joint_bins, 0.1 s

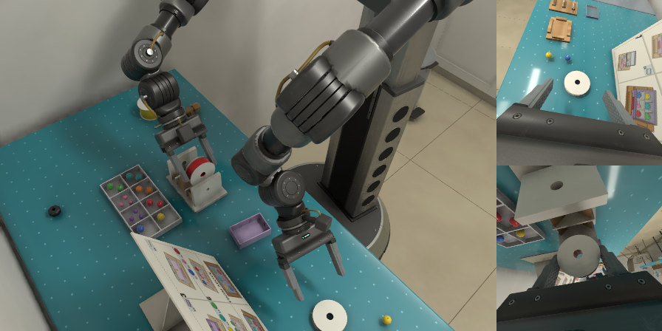R joints 47 5 -58 49 -62 -6 12, 521 50 881, -9 67 -74, -99 -13 0, 71. L joints 73 12 -148 78 -76 -18 82, 438 431 868, 0 75 -67, 100 0 0, 94. Torso joints 916. Base. Camera 752 677 1692, -32 -55 -77, -86 51 0

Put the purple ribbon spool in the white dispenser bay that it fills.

128 125 125 117 132 133 121 141 128 128 128 128 128 128 128 218 128 128 128 128
